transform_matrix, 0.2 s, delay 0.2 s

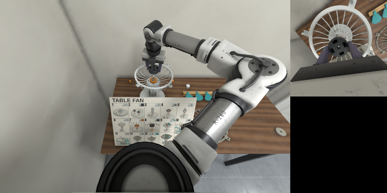R 782 -51 280, 20 -7 -98, -30 -95 1, 59. Base. Head 0 52. Camera 245 0 697, 62 0 -78, 0 -100 0
matrix: 0.932 -0.298 0.205 0.782 -0.289 -0.954 -0.073 -0.051 0.217 0.009 -0.976 0.280; gripper: 0.059
base: 0.000 0.000 0.000
head: -0.001 0.900

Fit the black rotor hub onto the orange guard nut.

matrix: 0.932 -0.299 0.204 0.782 -0.292 -0.954 -0.065 -0.052 0.214 0.001 -0.977 0.277; gripper: 0.049
head: -0.003 0.898
